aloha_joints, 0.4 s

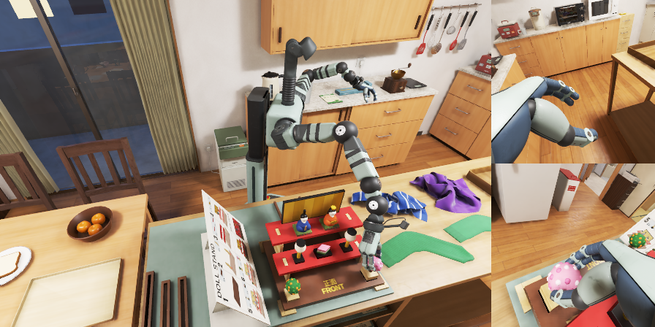R joints 120 17 -47 75 2 -26 96, 473 -663 119, 36 -17 -92, -52 -85 -5, 39, tips 13 12 104, 20 62 105, 5 64 106, -8 36 47. L joints 154 82 51 107 62 4 -15, 522 399 263, 39 -51 -77, -79 -61 0, 50, tips 13 -8 105, 20 -71 106, 6 -71 106, -8 -34 55. Torso joints 671. Base. Camera 197 -1229 942, -24 75 -62, 96 28 -3
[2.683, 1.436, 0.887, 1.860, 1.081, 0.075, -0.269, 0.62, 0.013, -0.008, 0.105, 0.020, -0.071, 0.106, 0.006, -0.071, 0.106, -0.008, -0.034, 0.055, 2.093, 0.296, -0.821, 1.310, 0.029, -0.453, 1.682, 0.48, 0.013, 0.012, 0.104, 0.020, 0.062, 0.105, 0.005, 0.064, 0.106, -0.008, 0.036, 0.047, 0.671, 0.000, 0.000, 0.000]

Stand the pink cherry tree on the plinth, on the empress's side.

[2.683, 1.436, 0.887, 1.860, 1.081, 0.075, -0.269, 0.63, 0.013, -0.008, 0.105, 0.020, -0.071, 0.106, 0.006, -0.071, 0.106, -0.008, -0.034, 0.055, 2.083, 0.301, -0.820, 1.297, 0.026, -0.458, 1.674, 0.29, 0.014, 0.033, 0.100, 0.019, 0.053, 0.103, 0.005, 0.054, 0.103, -0.008, 0.036, 0.047, 0.671, 0.000, 0.000, 0.000]
